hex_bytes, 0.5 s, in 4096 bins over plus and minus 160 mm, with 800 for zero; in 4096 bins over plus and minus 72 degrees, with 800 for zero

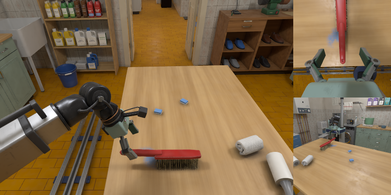R -52 504 417, 43 90 0, -1 0 -100, 95. Base. Camera 611, -2 59 80, 100 3 0

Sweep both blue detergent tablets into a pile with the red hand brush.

816806ACA7F880080E700800800800
